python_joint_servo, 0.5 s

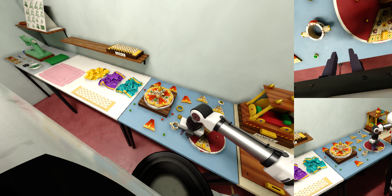R joints 80 97 -99 141 88 -79 -120, 540 -55 883, -1 1 -100, 1 -100 -1, 29. Torso joints 658. Base. Camera 240 37 1448, 59 31 -74, 47 -88 0
arm.servo_j([1.396, 1.687, -1.724, 2.456, 1.535, -1.381, -2.093])
arm.gripper.move(0.029)
torso.move(0.658)
base.move(0.000, 0.000, 0.000)

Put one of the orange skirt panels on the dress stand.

arm.servo_j([0.945, 1.614, -1.753, 2.471, 1.465, -1.415, -1.662])
torso.move(0.660)
